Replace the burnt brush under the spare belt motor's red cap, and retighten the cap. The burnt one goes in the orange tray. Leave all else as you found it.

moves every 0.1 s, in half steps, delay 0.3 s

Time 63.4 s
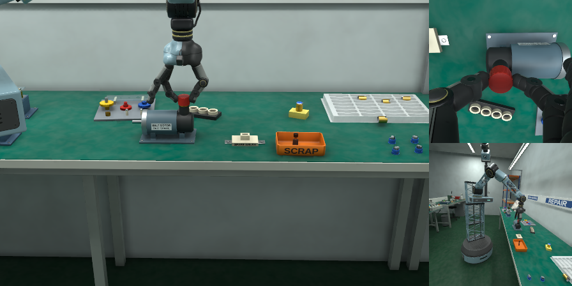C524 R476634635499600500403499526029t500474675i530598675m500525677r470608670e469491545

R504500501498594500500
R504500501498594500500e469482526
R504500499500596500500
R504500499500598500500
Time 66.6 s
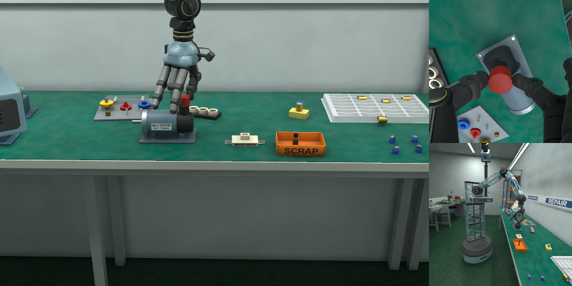C524 R477634634500600500451500413034t500471676i530598675m500527678r470608670e413482585

R500498500500396500500i500514490m500502500r500511491
R498498500502396500500i500512491r500509492
R500498500502396500500i500510492r500509492e547492466
R500500498502396500500r500509492
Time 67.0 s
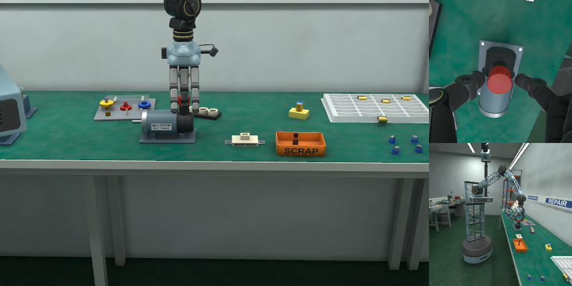C524 R477634634500600500517500401046t500464676i530611668m500533678r470613667e421479579

R500500500500396500500i500503497r500509492
R500500500500396500500r500505496
R500500500500396500500r500504496
R500500498502396500500i500503497r500502498
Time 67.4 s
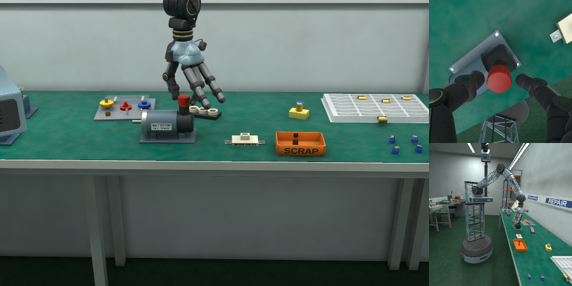C524 R477634635500600500587500451047t500464676i530624658m500533678r470620661e433478571

R500500498502398500500i500504496
R500498500500398500500e549508465
R500500500500396500500
R502500500500396500500
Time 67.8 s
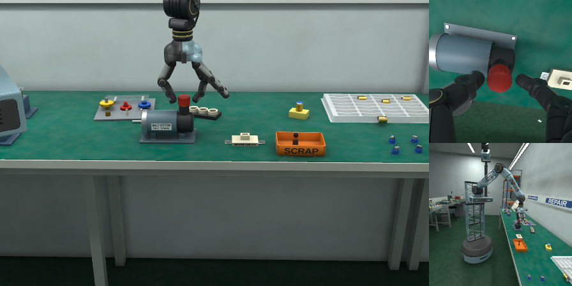C524 R476634635501600500596500528047t500464676i530622660m500533678r470624657e441478565

R500500498500400500500
R498498500500402500500
R500500500500400500500
R500500500500400500500
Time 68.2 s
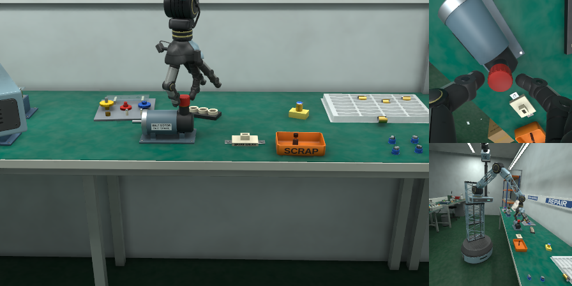C524 R476634635501600500556500583047t500464676i530622660m500533678r470625657e449480560

R500500500500404500500
R500500498500406500500
R500500500500406502500e541526467
R500500500500408502500
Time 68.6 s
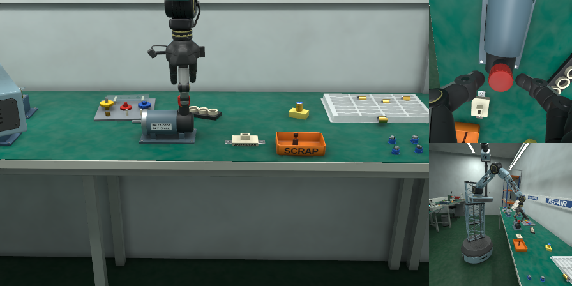C524 R476634635501600500475500597047t500464676i530622660m500533678r470625657e459484552

R502500500500408500500
R500500500502408500500e538532470
R498500499500410500500e541538467
R501500498500412500500
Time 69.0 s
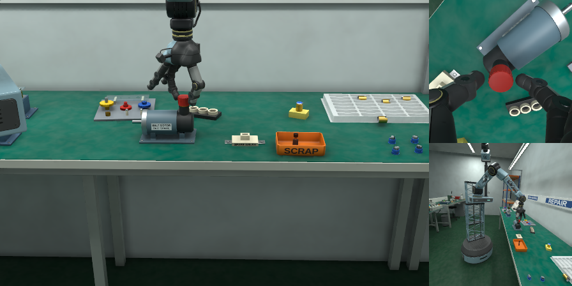C524 R476634635500600500423500564047t500464676i530622660m500533678r470625657e466488548

R500500500500412500500e546552462
R498500500502412500500e560576450
R502502500502414500500e552574454
R502500500500416500500
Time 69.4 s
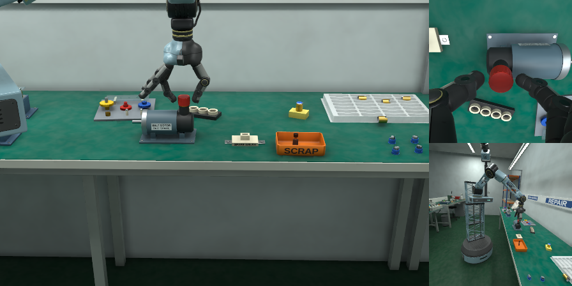C524 R476634635500600500400500500047t500464676i530622660m500533678r470625657e473495541

R499500502500418500500e517532485
R498500500500418500500
R500500498500418500500e512524489
R498500500500422500500
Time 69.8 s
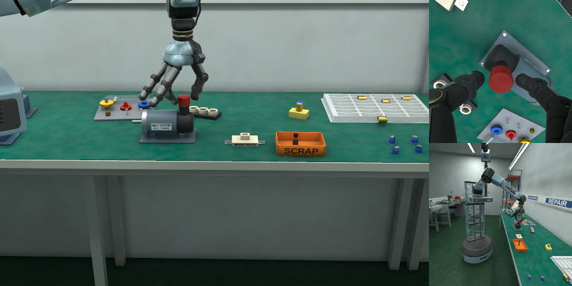C524 R476634635500600500421500439047t500464676i530622660m500533678r470625657e483509533

R498502500500434500500t500502500i500503497m500499500
R500500500502456500500t500505500m500495500
R500500500502478500500t500508500m500492500
R500500500500492500500t500511500m500490500
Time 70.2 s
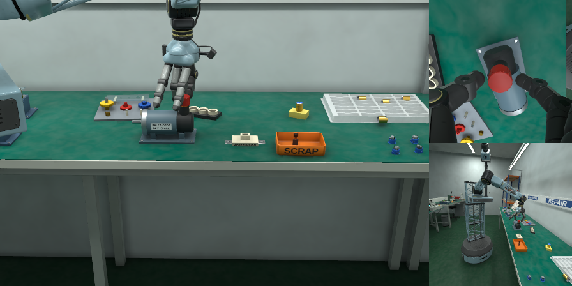C524 R476634635500600500471500404047t500464676i530622660m500533678r470625657e486514531

Rt500503499i500503497m500495499r500499501
Rt500510497i500501499m500484495r500495505
Rt500518493i500498502m500470487r500493506
R500500500500504500500t500524490i500495504m500464483r500493506
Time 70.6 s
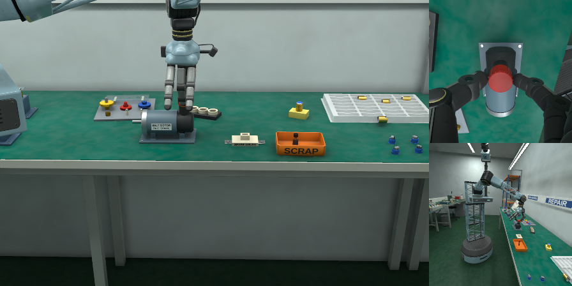C524 R476634635500600500492500400034t500471676i530621660m500527678r470625657e486515530

R500498500500528500500t500523491i500493505r500492506e500498500
R500498500500554500500t500525490i500493505m500463483r500492506
R500498500500570500500t500524491i500492505r500492506
R500498500500578500500i500492505r500492505e491480506
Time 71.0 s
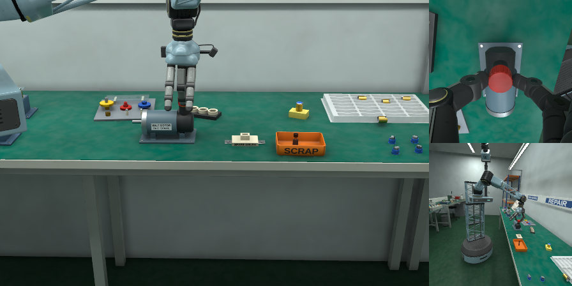C524 R476634635500600500491500400030t500472675i530618663m500525677r470619662e486515531

R500498500500582500500i500492505r500493505
R500498498500584500500i500493504r500495503e488478509
R500498500500586500500i500494503r500496502
R502498500500586500500r500499500
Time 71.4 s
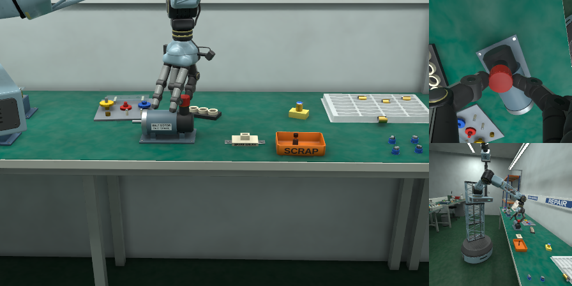C524 R476634635500600500445500416029t500473675i530608670m500525677r470609669e485512532

R500500500500586500500i500496502r500498501e471454526
R500500500500586500500i500496502r500496502e446424547
R500500500500590500500e423410565
R500498500498592500500e423424563
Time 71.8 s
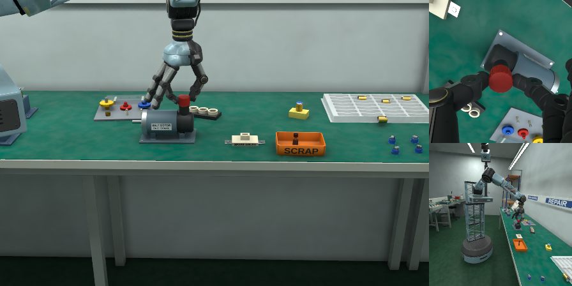C524 R476634635500600500406500466029t500473675i530600674m500525677r470603673e482507534

R500498500500592500500i500498500r500497501
R502498500500594500500
R502498500500594500500i500499500r500497501
R502500500498596500500r500497501
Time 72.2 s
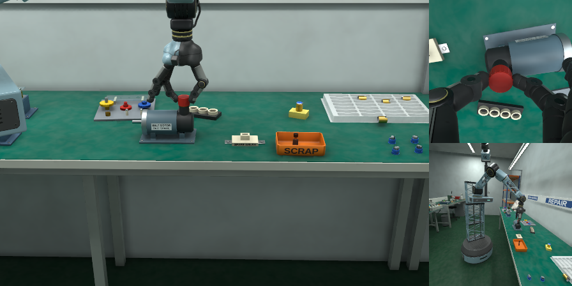C524 R476634635500600500405500532029t500473675i530597676m500525677r470600674e468490546

R502500500498598500500
R502500500500598500500
R502500500500598500500
R502500500498598500500
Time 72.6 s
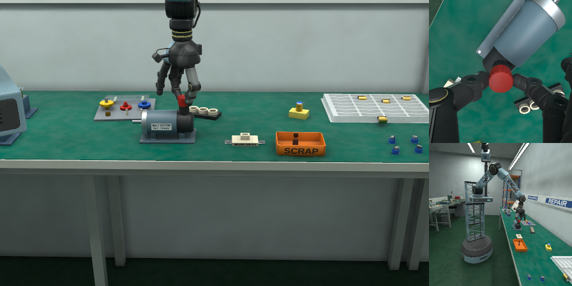C524 R476634635500600500458500591029t500473675i530595676m500525677r470596676e457483554

R502500500498600500500
R502500500500602500500e464490528
R501500498500602500500
R503500497498602500500
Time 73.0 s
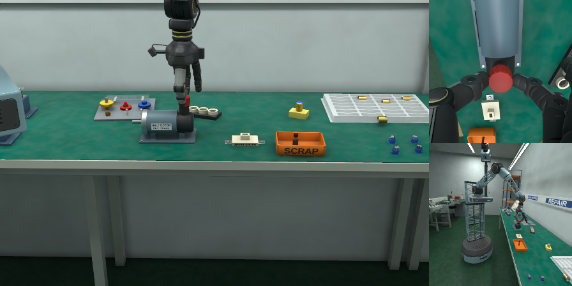C524 R476634635500600500522500597029t500473675i530595676m500525677r470595676e450480559

R503500497498602500500
R503500497498604500500
R501500498500606500500
R501502498500606500500
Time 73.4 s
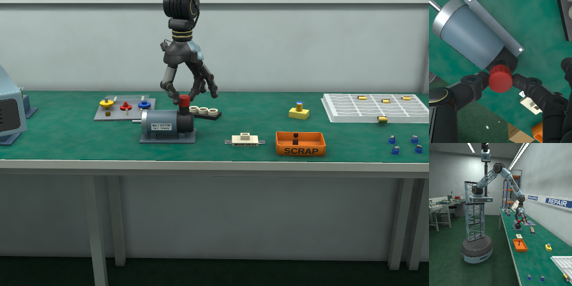C524 R476634635500600500589500546029t500473675i530595676m500525677r470595676e439478567

R501502498498606500500
R501502498499606502500
R501502498499606502500e464506528
R501502498498606500500
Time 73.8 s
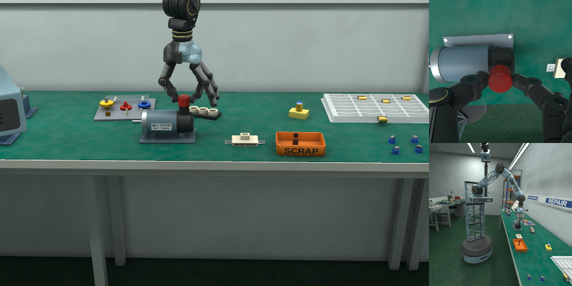C524 R476634635500600500597500477029t500473675i530595676m500524677r470595676e432477572

R501502498498604500500
R501502498498602500500
R501502498500598500500
R501502498500586500500
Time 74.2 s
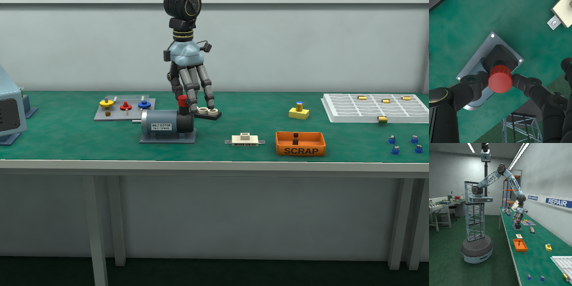C524 R476634635500600500542500409029t500473675i530595676m500525677r470595676e420479580

R501502498498570500500t500520493m500470488
R502502500498546500500t500508498m500488497
R502502500500524500500t500499500m500499500
R501502498500510500500m500500499
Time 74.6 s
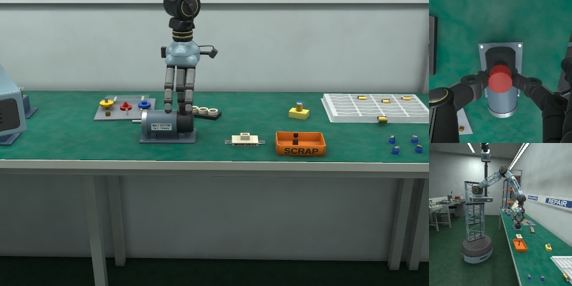C524 R476634635500600500481500402029t500473675i530595676m500525677r470595676e414481584

R501504498500498500500t500499500m500499499
R500504498500474500500t500499500m500499500
R500502498500448500500t500497500m500501500
R500502498500424500500t500493500i500508496m500505500r500508496
